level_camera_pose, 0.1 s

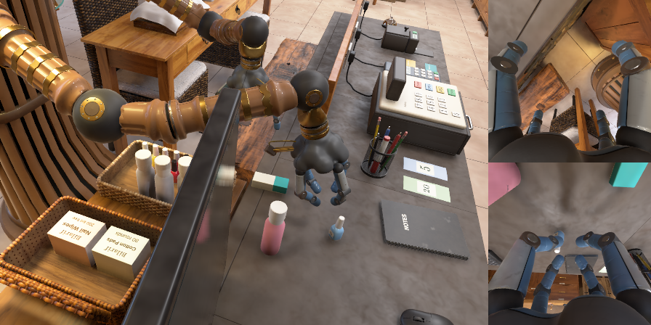R 254 619 621, 33 94 -8, 80 -24 56, 41, tips 0 -31 179, 30 0 178, 0 30 178, -30 0 178. L 59 659 994, 0 100 0, -33 0 -94, 195, tips 0 110 179, 110 0 179, 0 -110 179, -110 0 179. Camera 730, 6 65 76, 100 -9 0
R564655405533594492580476556041t500500500i500500500m500500500r500500500 L515665498500600500467500406195t500500500i500500500m500500500r500500500

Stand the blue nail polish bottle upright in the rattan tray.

R565655404533594492580477556041
